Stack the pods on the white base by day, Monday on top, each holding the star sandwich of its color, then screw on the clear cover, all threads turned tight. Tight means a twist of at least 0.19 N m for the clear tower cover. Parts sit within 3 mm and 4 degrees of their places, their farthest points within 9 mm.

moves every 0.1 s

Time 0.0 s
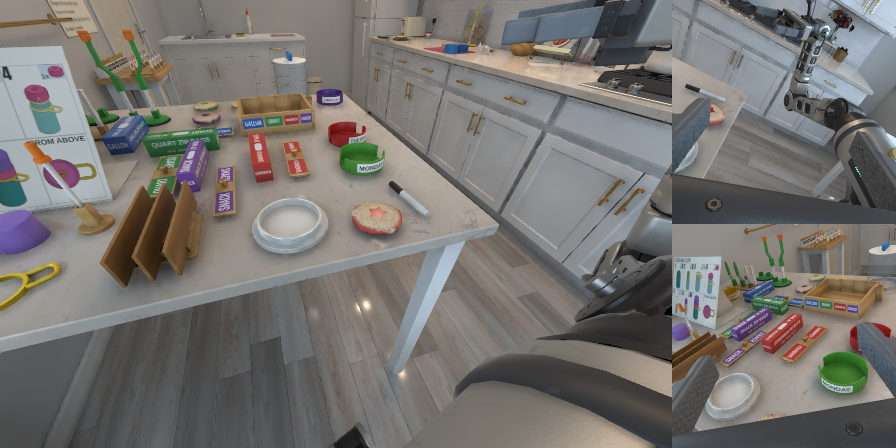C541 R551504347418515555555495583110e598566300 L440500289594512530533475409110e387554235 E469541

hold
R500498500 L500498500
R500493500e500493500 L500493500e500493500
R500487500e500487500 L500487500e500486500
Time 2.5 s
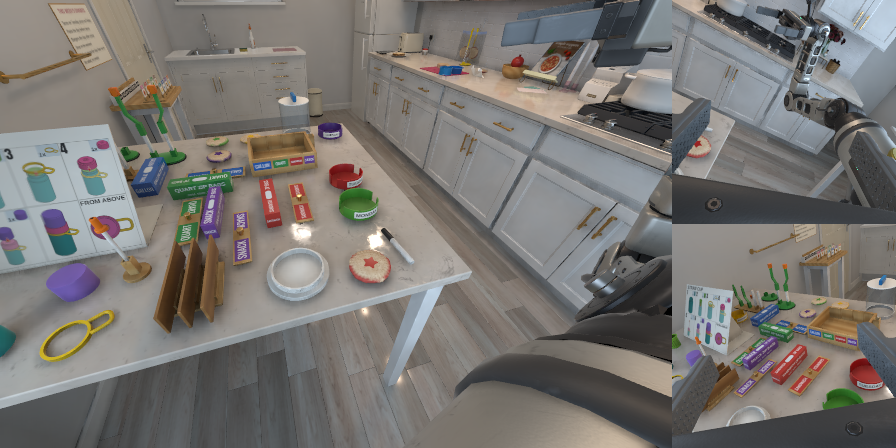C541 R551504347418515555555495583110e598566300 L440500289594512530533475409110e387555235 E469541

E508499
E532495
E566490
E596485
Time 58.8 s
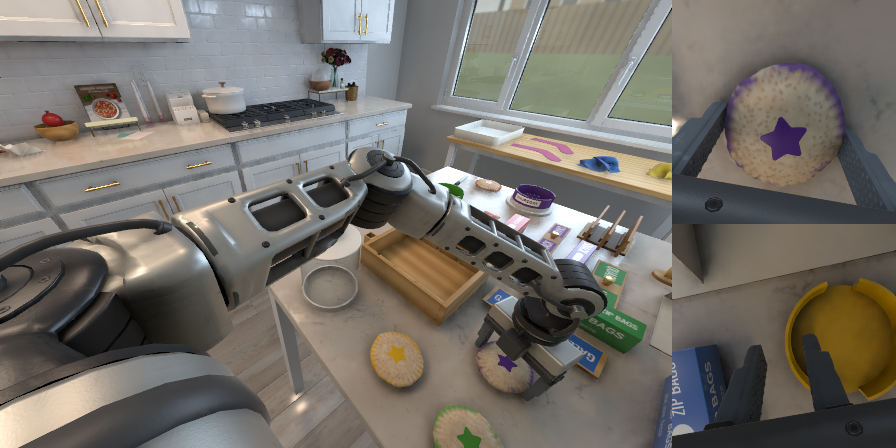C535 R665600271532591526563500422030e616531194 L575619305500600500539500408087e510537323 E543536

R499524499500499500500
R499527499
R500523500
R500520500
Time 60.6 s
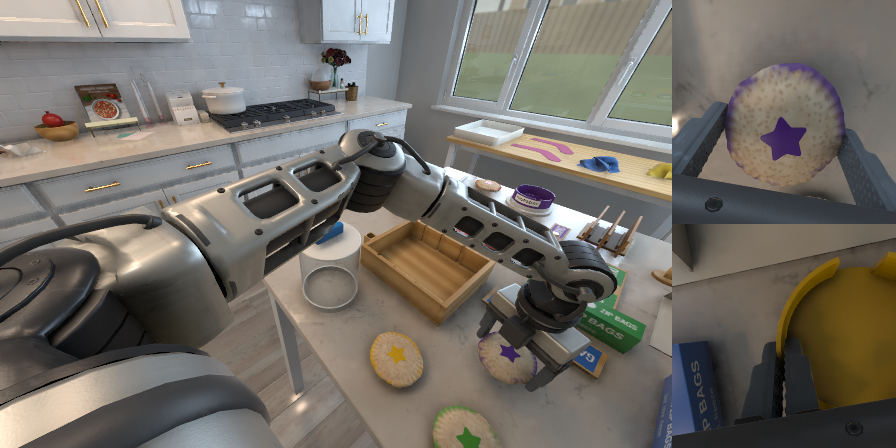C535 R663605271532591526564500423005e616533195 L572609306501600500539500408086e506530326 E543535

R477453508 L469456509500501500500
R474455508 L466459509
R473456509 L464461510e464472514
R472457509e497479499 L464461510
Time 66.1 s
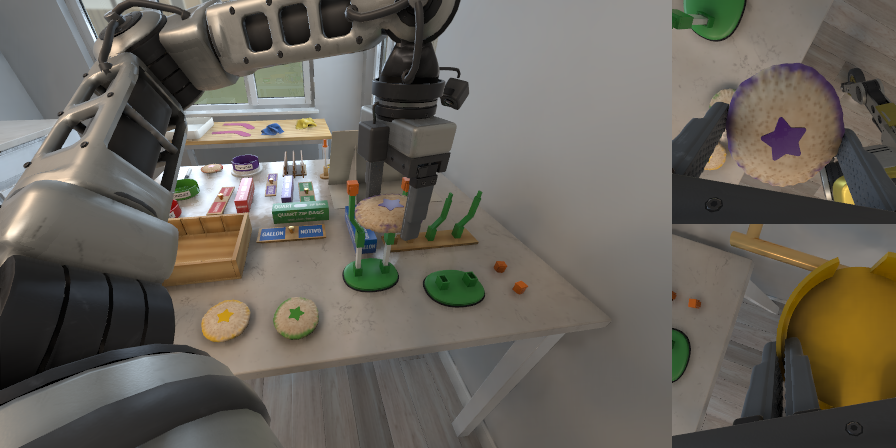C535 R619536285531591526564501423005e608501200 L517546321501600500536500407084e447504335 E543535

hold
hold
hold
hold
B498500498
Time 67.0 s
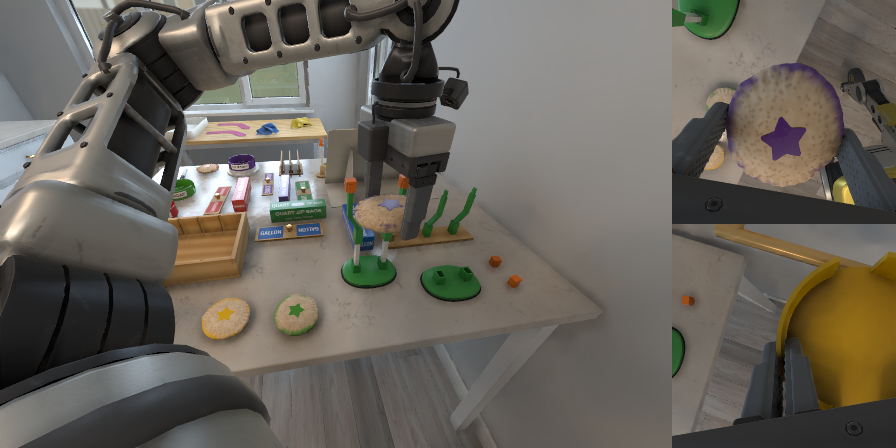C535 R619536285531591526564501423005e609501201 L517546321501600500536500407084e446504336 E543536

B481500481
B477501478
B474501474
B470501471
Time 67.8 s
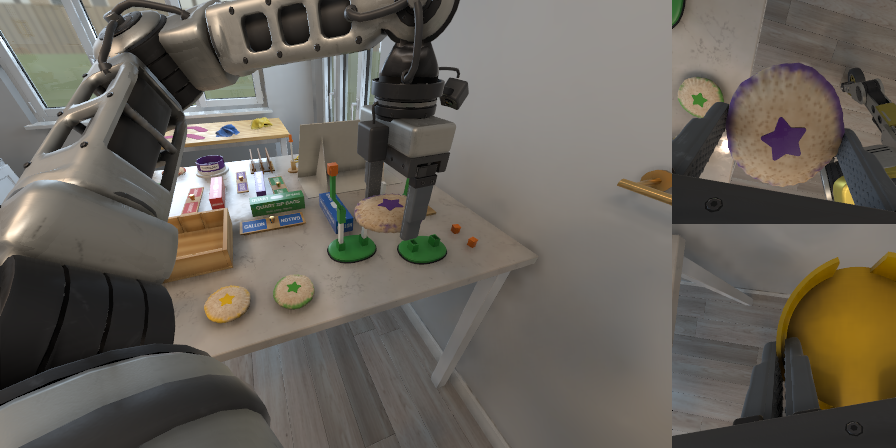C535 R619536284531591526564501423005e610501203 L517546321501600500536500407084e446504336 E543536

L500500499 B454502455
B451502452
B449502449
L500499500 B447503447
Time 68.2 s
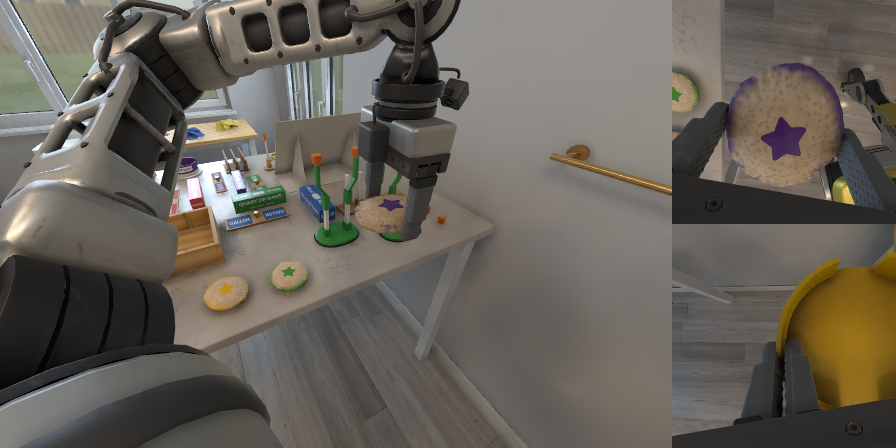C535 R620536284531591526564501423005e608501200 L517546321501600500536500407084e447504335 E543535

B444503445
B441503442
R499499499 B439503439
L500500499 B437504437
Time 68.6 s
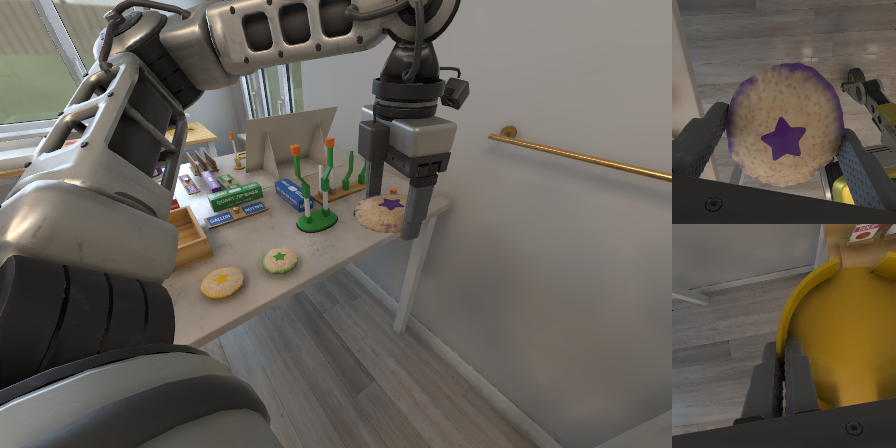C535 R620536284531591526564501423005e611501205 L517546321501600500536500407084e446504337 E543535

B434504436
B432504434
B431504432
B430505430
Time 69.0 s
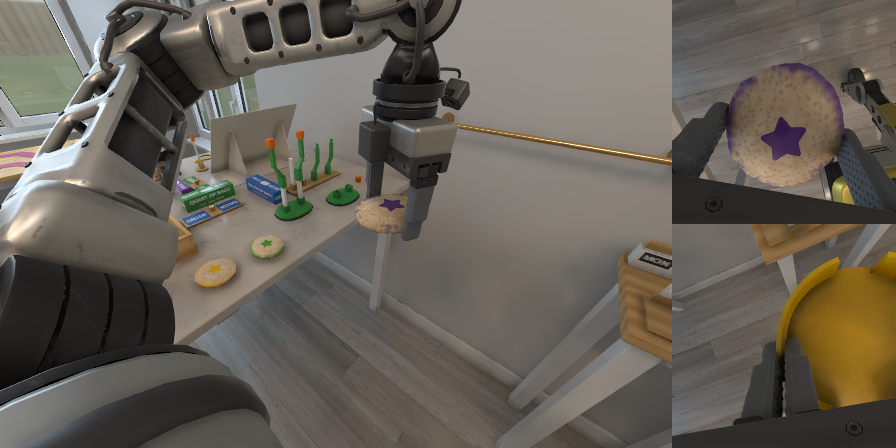C535 R620536284531591526564501423005e611501205 L517546321501600500536500407084e446504337 E543535

R500500500 B429505429
B427505428
B426505426
B425505425
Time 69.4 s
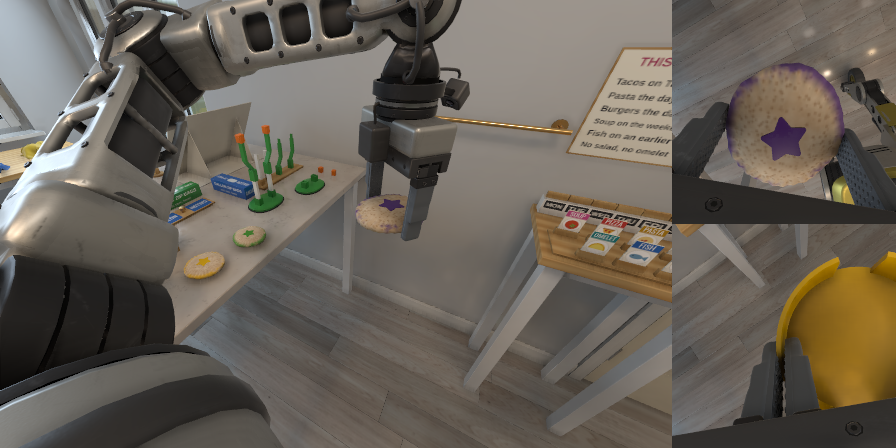C535 R620536284531591526564501423005e612501206 L517546321501600500536500407084e446504337 E543535

B424505425
B423505425
B423505424
B423506423
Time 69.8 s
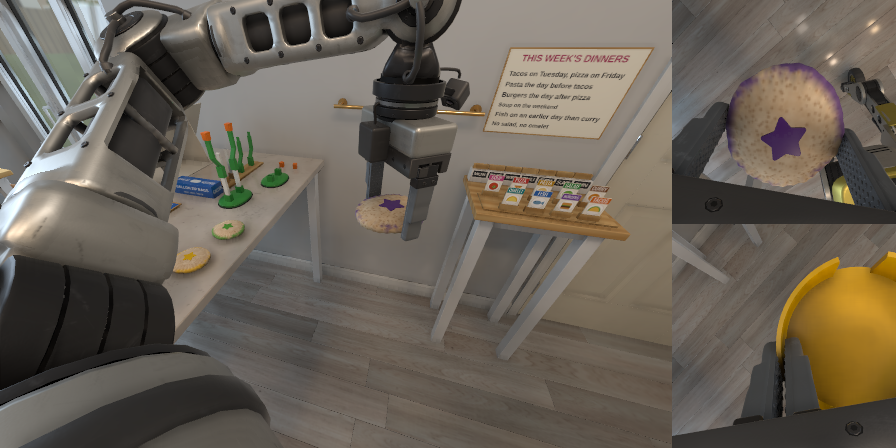C535 R620536284531591527564501423005e612501206 L517546321501600500536500407084e446504337 E543535

B423506423
B423506424
B423505425
B424505425
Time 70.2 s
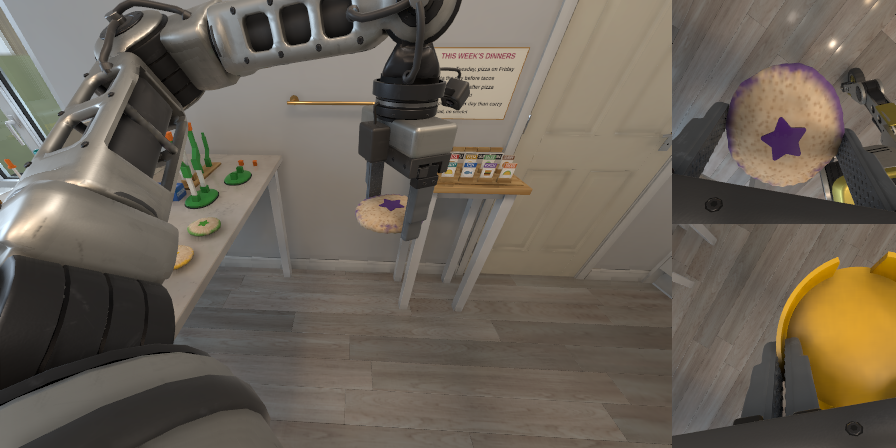C535 R620536284531591526564501423005e612501206 L517546321501600500536500407084e446504337 E543535

B425505425
B425505425
B426505426
B427505428
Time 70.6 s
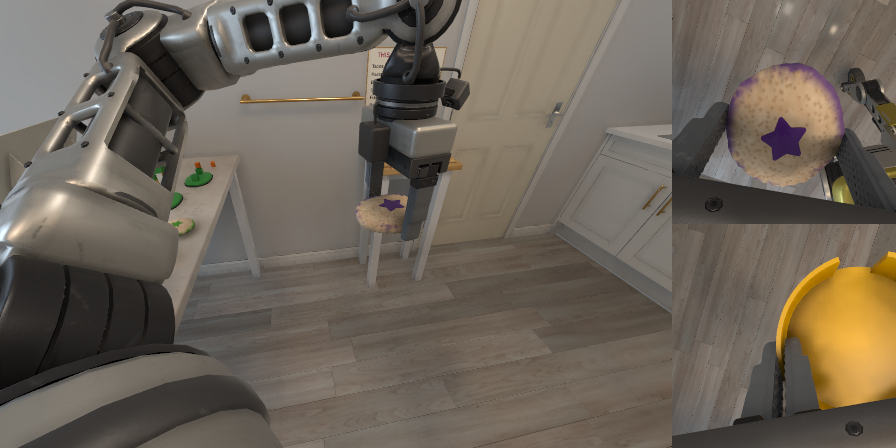C535 R620536284531591527564501423005e612502206 L517546321501600500536500407084e446504337 E543535

B429505430
B430504431
B431504432
B433504434
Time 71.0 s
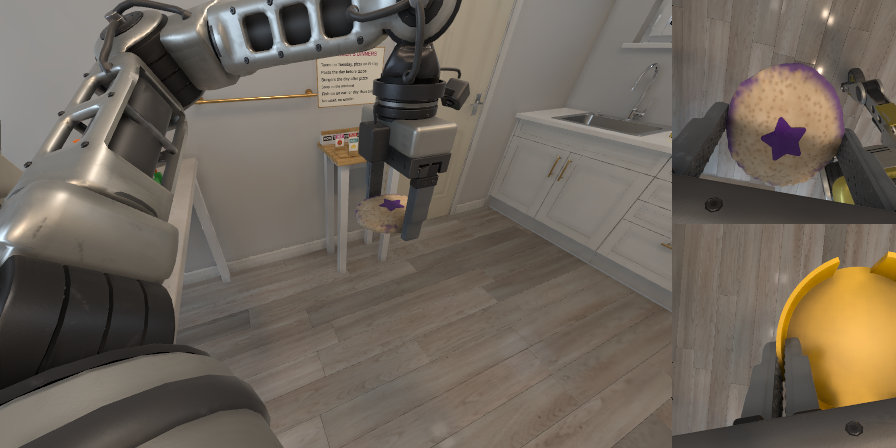C535 R620536284531591526564501423005e611501205 L517546321501600500536500407084e446504337 E543535

B435504436
B437504438
B440504440
B442503442
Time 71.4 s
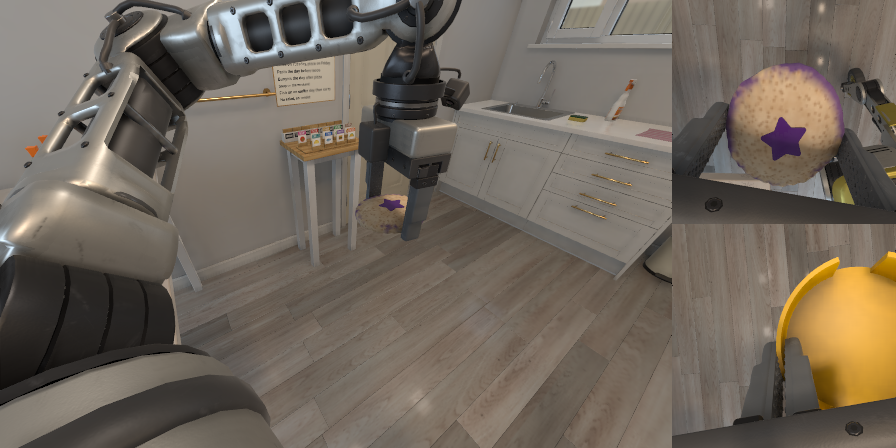C535 R620536284531591527564501423005e611501204 L517546321501600500536500407084e446504337 E543535

B444502444
B447502447
B450503450
B452502453
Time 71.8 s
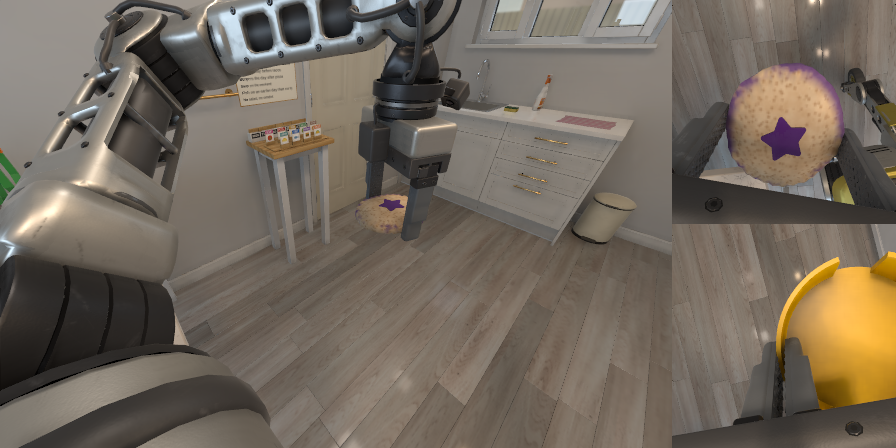C535 R620536284531591526564501423005e611501203 L517546321501600500536500407084e447504337 E543535

R499500502 B455502456
B458501459
B461501461
B464501464
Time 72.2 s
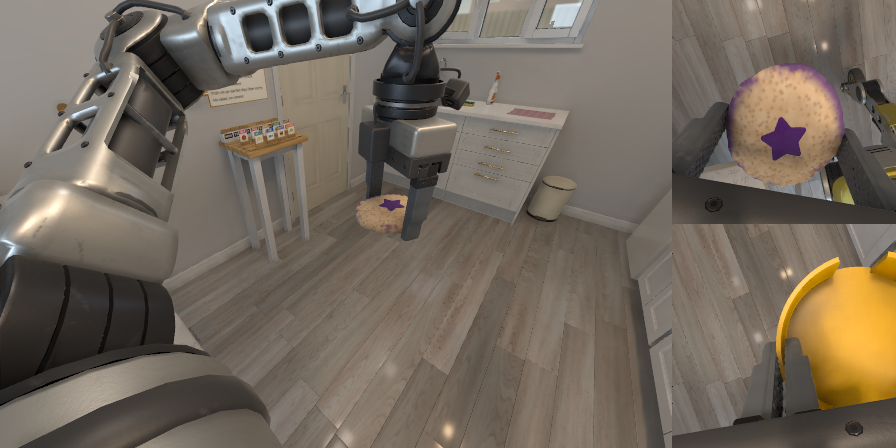C535 R619536284531591526564501423005e609501200 L517546321501600500536500407084e447504335 E543535

B468501468
L499500501 B471501472
R500500501 B475501475
B478501478
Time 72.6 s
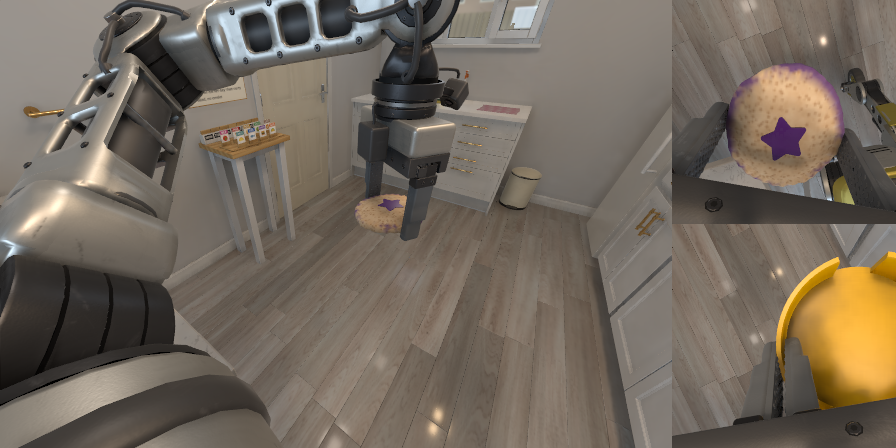C535 R619536284531591526564501423005e610501202 L517546321501600500536500407084e447504336 E543535

B481500482
R500500501 B485500485
B489500489
L500500501 B493500492
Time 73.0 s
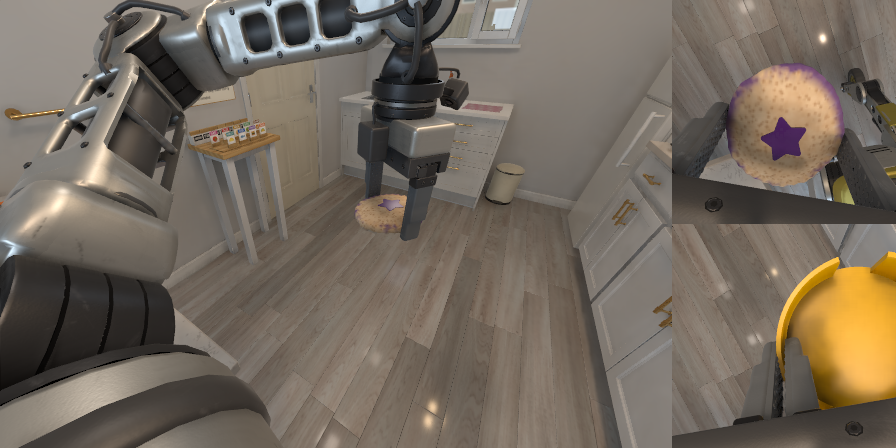C535 R619536285531591526564501423005e609501200 L517546321501600500536500407084e447504336 E543535

B496500496
hold
hold
hold
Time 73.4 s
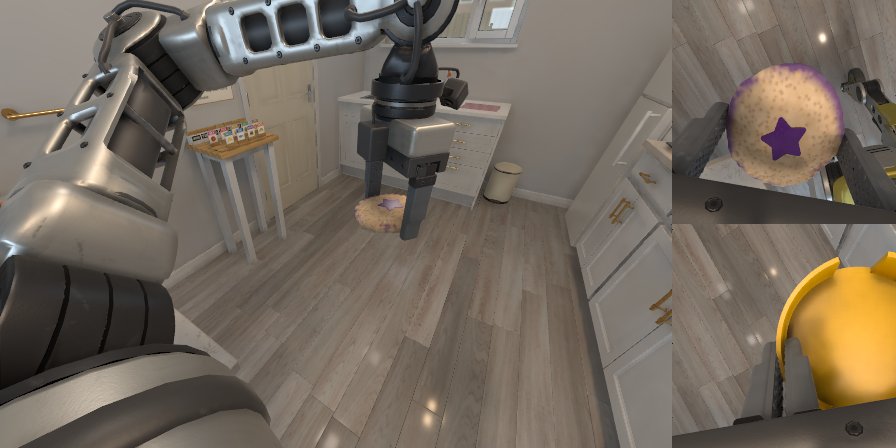C535 R619536285531591526564501423005e608501200 L517546321501600500536500407084e446504335 E543535

B498500500
B494500501
B488500503
B482500505
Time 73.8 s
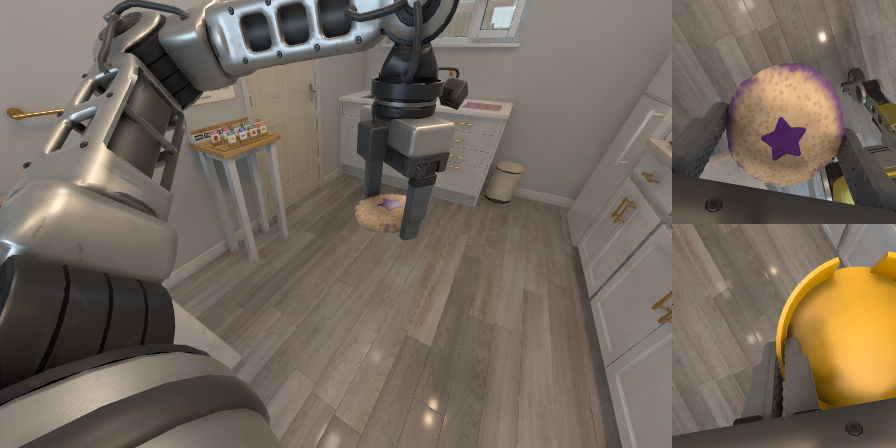C535 R619536285531591526564501423005e609501200 L516546321501600500536500407084e447504336 E543536

B475500507
B469500508
B464500510
B459499511
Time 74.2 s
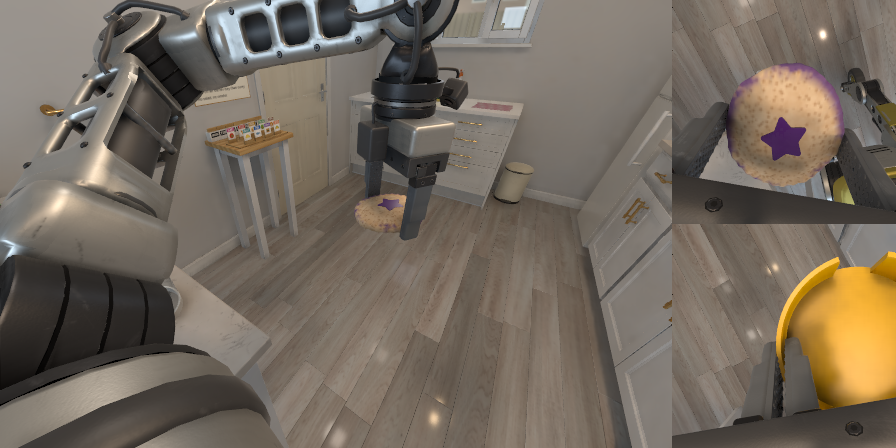C535 R619536285531591526564501423005e610501201 L516546321501600500536500407084e448504337 E543536

B453499513
B448499514
B444499515
B441499516
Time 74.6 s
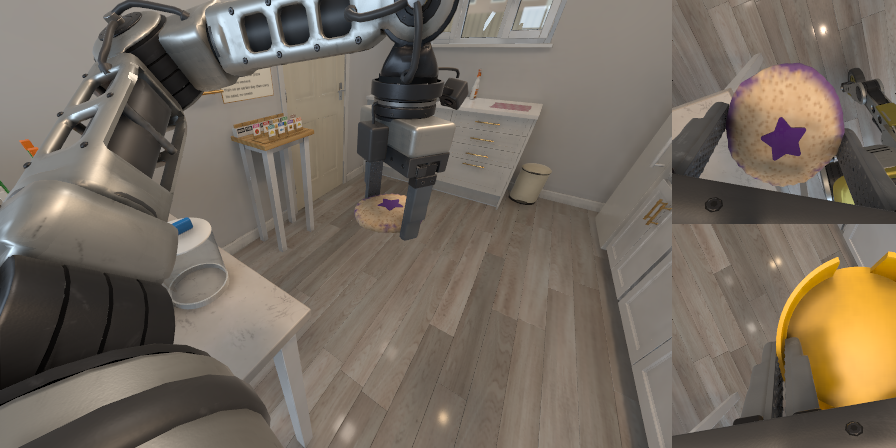C535 R619536285531591526564500423005e611501201 L517546321501600500536500407084e449504338 E543536

B437499517
B434499518
B431499519
B429499520
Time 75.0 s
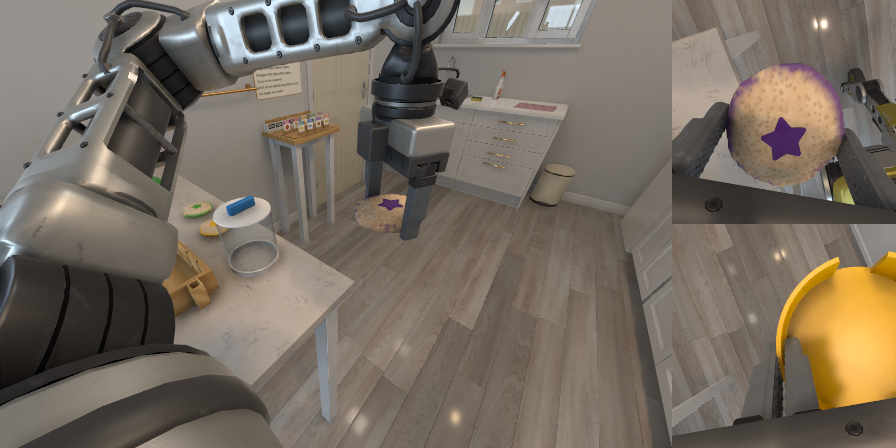C535 R619536285531591526564500423005e611501202 L517546321501600500536500407084e450504338 E543536

B427499520
B426499520
B426498520
B426498520
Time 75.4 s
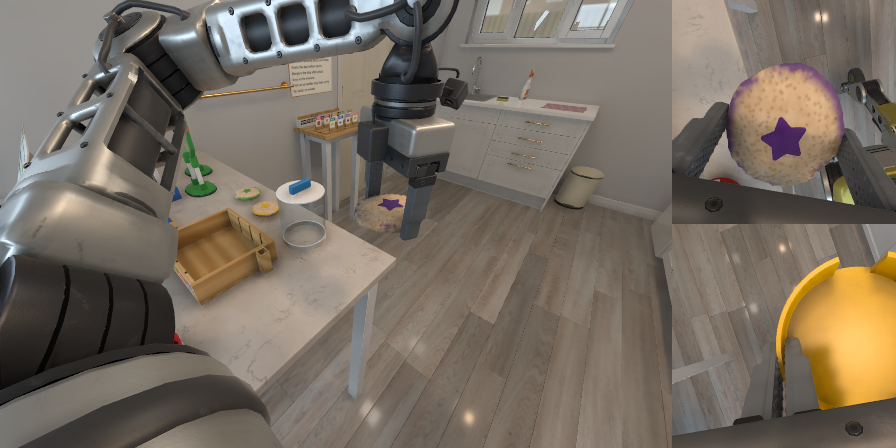C535 R619536285531591526564500423005e609501200 L517546321501600500536500407084e447504335 E543536

R500500500 L500500500 B426499520
B427499520
B429499520
B432499519
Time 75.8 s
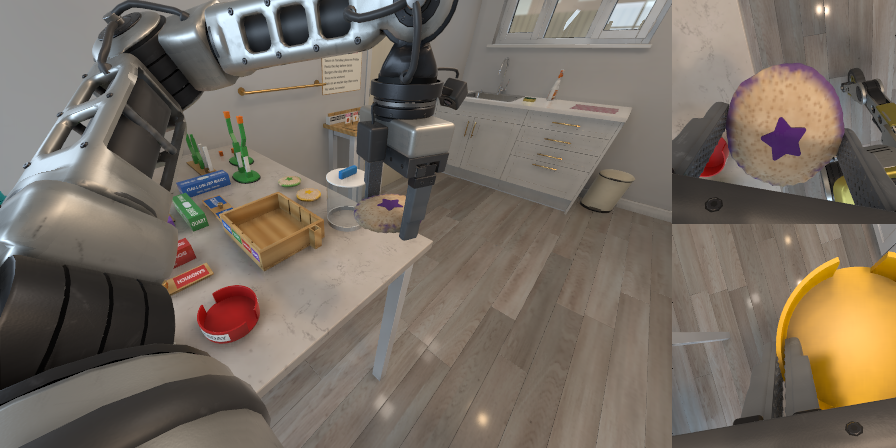C535 R619536285531591526564500423005e611501202 L516546321501600500536500407084e450504338 E543535

B434499518
R501500500 L501500500 B437499517
B440499516
B445499515
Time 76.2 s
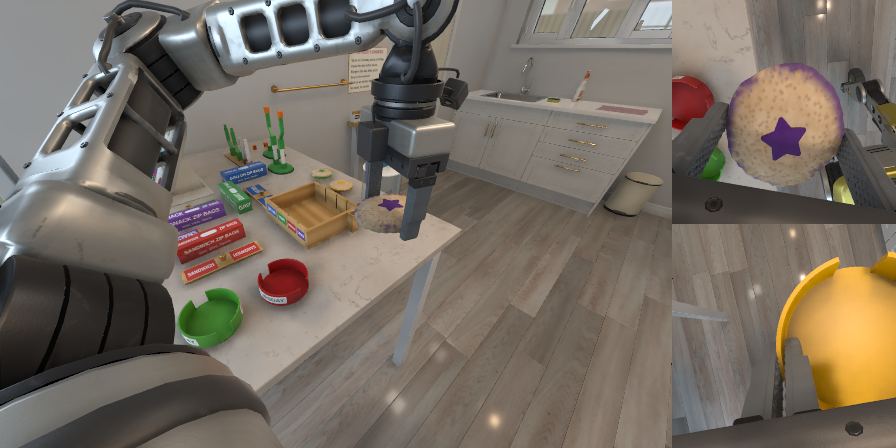C535 R619536285531591526564500423005e611501202 L517546321501600500536500407084e449504338 E543535

B449499514
B454499512
B459500511
B465500510
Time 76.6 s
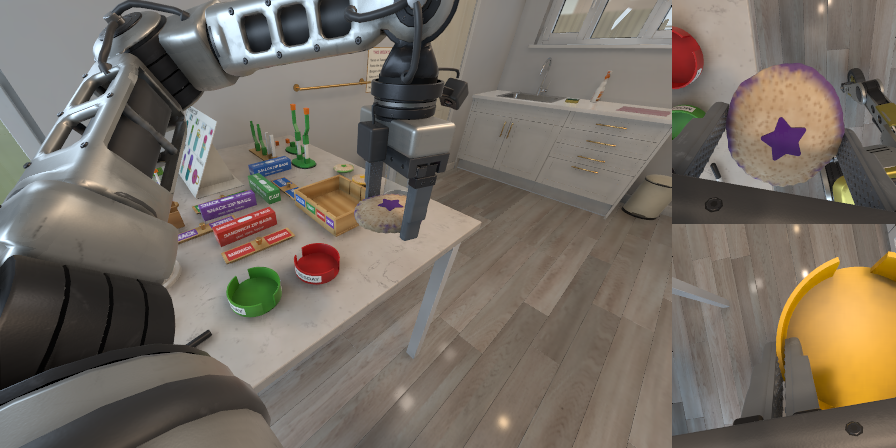C535 R619536285531591526564501423005e610501201 L517546321501600500536500407084e448504337 E543535

B470500508
B476500506
B482500505
B489500504
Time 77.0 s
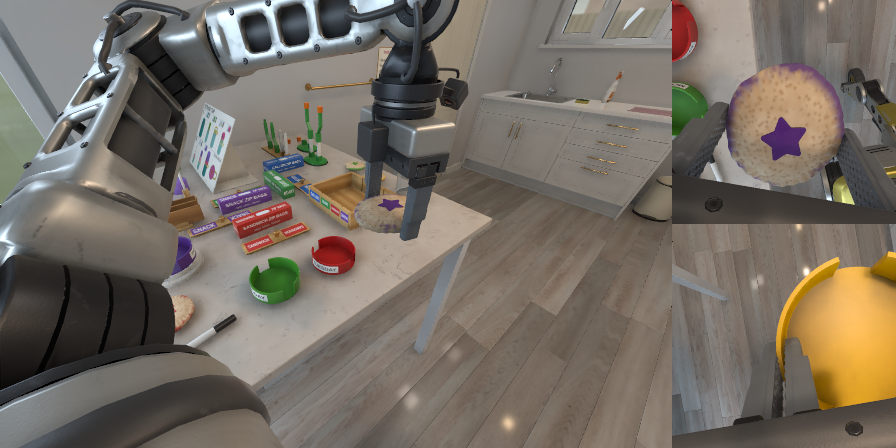C535 R619536285531591526564501423005e609501200 L517546321501600500536500407084e447504336 E543535

hold
hold
hold
hold
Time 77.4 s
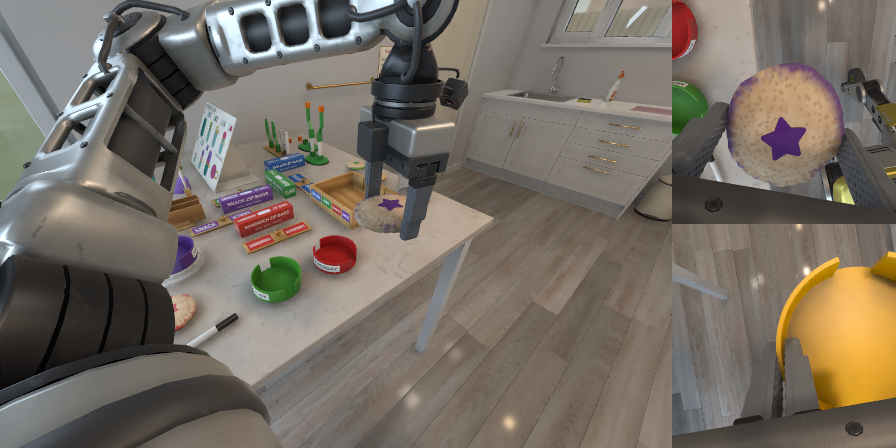C535 R619536284531591526564501423005e608501200 L516546321501600500536500407084e446504335 E543536

hold
L491504511500499500500
L481509523
L472514533500498500500
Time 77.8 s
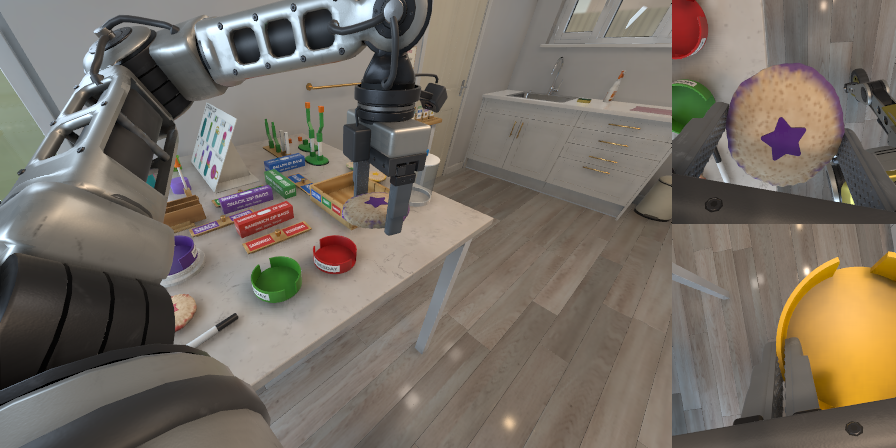C535 R619536285531591526564501423005e608501200 L511549327501600500537500407084e442507336 E543536

L468516539500497500500
L467517541500497500500
L466517541500497501500
L466516541501497501500
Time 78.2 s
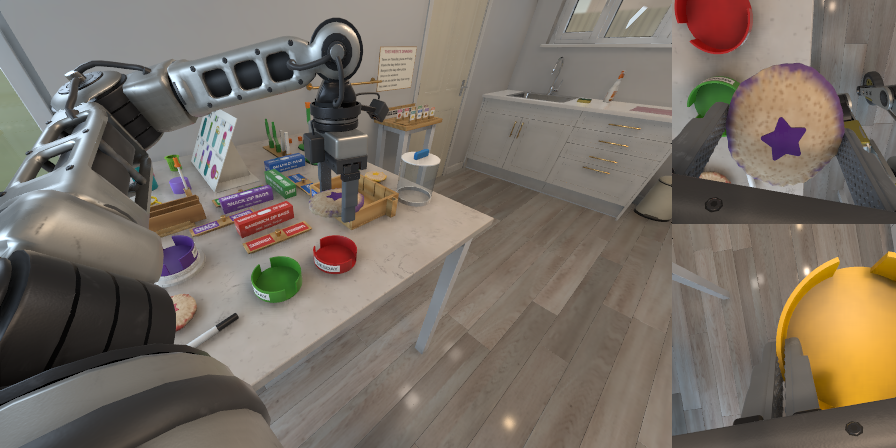C535 R619536284531591526564501423005e608501200 L497556345501600499541499409084e429517334 E543536

L466516540501497500500
L464517539500497500500
L462518537500497500500
L461518534501497500500
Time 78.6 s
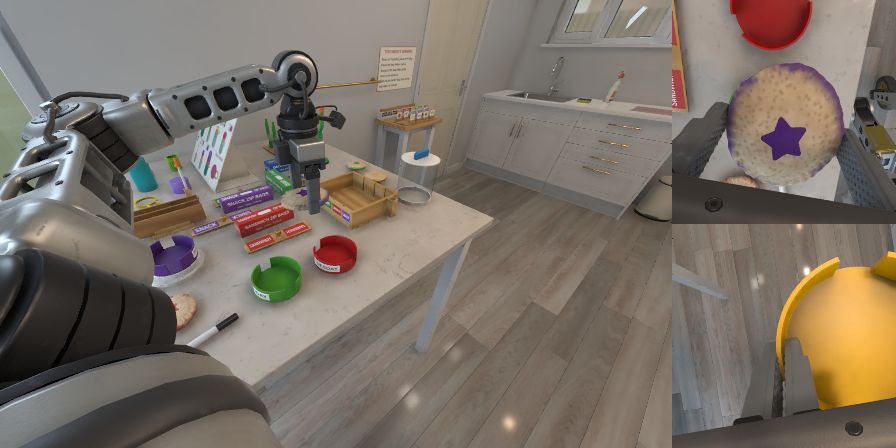C535 R619536284531591526564501423005e608501200 L481564361501600499545499411084e419525330 E543536

L459517531501497501500
L456517527500497501500
L453518523500497500500
L451519518501497500500
